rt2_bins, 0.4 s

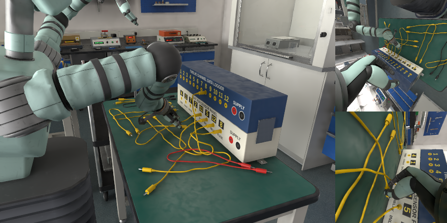R 554 71 27, 57 -29 -76, 43 90 -2, 2, tips 12 30 104, 13 51 106, 5 38 53. L 463 350 402, 64 28 -71, 0 93 37, 8, tips 12 -25 104, 13 -54 105, 6 -37 63. Base. Camera 218 -733 458, 31 87 -39, 94 -34 -1

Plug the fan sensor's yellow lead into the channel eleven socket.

0 113 121 163 129 127 134 255 128 128 128 128 128 128 128 128 129 128 128 128 128 128 128 229 128 128 128 128 128 128 128 128 128 128 128 128
